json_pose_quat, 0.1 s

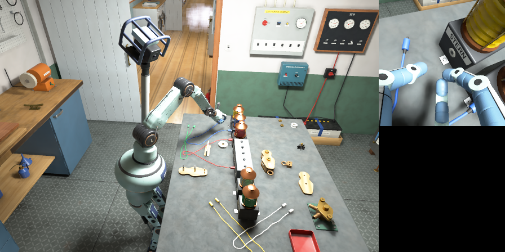R 482 517 90, 53 53 -67, 63 -77 -12, 18, tips 0 -32 147, 8 5 147, -9 5 147. Base. Camera 352 -1206 1196, -7 82 -57, 100 9 1
{"arm": {"position": [0.482, 0.517, 0.090], "rotation": [0.185, -0.868, -0.284, -0.363], "gripper": 0.018, "thumb": [0.000, -0.032, 0.147], "index": [0.008, 0.005, 0.147], "middle": [-0.009, 0.005, 0.147]}, "base": [0.000, 0.000, 0.000]}

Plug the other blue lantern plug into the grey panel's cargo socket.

{"arm": {"position": [0.472, 0.550, 0.084], "rotation": [0.181, -0.866, -0.345, -0.314], "gripper": 0.019, "index": [0.009, 0.005, 0.147], "middle": [-0.008, 0.005, 0.147]}, "base": [0.000, 0.000, 0.001]}
